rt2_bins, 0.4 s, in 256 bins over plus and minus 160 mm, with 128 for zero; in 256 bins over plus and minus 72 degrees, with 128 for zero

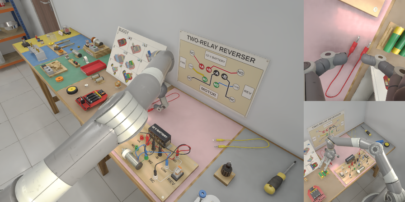R 720 142 881, -6 21 -97, -24 94 22, 26, tips 0 -26 158, 30 124 157, 0 24 160, -30 125 157. Base. Camera 212 -388 1553, 52 54 -66, 70 -72 -3

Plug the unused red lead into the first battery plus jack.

0 128 128 111 128 128 128 211 128 128 128 128 128 128 128 128 128 128 128 128 128 128 128
